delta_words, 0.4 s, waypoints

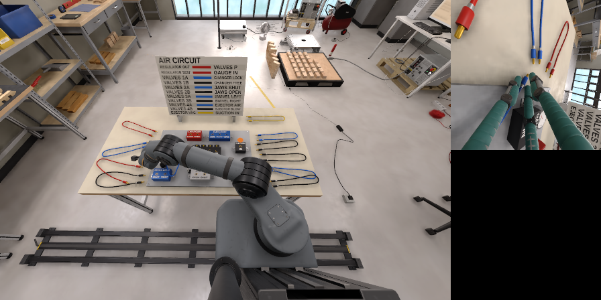R -456 803 525, -37 68 63, -76 -62 22, 24. Base. Head 0 57. Camera 817, 0 84 54, 100 0 0

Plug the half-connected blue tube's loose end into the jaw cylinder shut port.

R right 1 down 2 away 2 tipright 1 close 24 B500500500
